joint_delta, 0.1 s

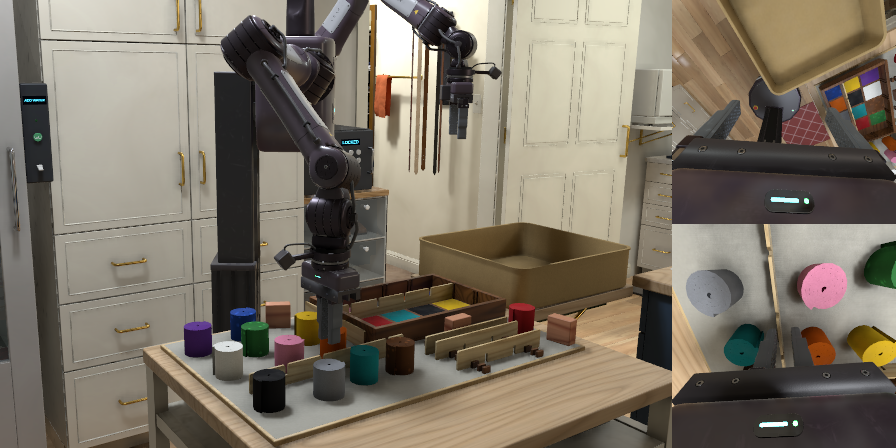R joints 56 114 -107 87 -42 15 33, 123 -669 76, 0 0 -100, -57 82 0, 18. L joints 151 -8 -134 96 -27 55 -159, 441 -55 373, 0 0 -100, 0 -100 0, 110. Torso joints 885. Base. Camera 108 -1868 523, 2 98 -21, 100 -2 1

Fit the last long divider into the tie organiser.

R503466470468529506510500 L501502500503500499500500 B500500500
